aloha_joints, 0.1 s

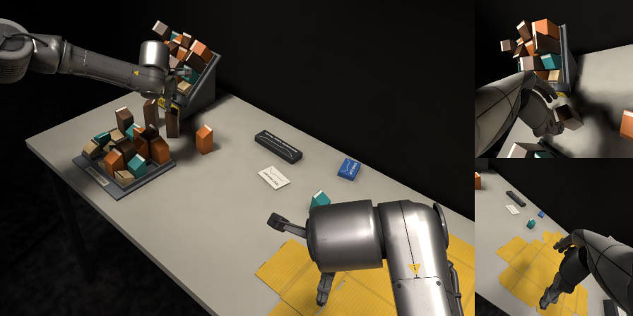R joints 40 95 -19 115 -96 74 -144, 523 -380 264, 0 0 -100, 100 0 0, 104, tips 9 -10 133, 25 112 135, 6 113 135, -11 113 131. L joints 96 46 -112 70 74 -58 92, 853 321 130, 0 0 -100, -79 -61 0, 52, tips 13 -17 134, 25 -84 135, 7 -85 135, -11 -44 71. Torso joints 649. Base. Camera 101 -460 830, 63 43 -65, 60 -80 5
[1.674, 0.806, -1.959, 1.221, 1.297, -1.005, 1.613, 0.50, 0.013, -0.017, 0.134, 0.025, -0.084, 0.135, 0.007, -0.085, 0.135, -0.011, -0.044, 0.071, 0.702, 1.661, -0.332, 1.999, -1.672, 1.285, -2.513, 1.00, 0.009, -0.010, 0.133, 0.025, 0.112, 0.135, 0.006, 0.113, 0.135, -0.011, 0.113, 0.131, 0.649, 0.000, 0.000, 0.000]

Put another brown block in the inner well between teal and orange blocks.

[1.655, 0.799, -1.960, 1.212, 1.283, -0.993, 1.622, 0.42, 0.014, -0.022, 0.134, 0.025, -0.079, 0.135, 0.007, -0.080, 0.135, -0.011, -0.044, 0.071, 0.703, 1.660, -0.333, 1.998, -1.673, 1.287, -2.513, 1.00, 0.009, -0.010, 0.133, 0.025, 0.112, 0.135, 0.007, 0.113, 0.135, -0.011, 0.113, 0.131, 0.648, 0.000, 0.000, 0.000]
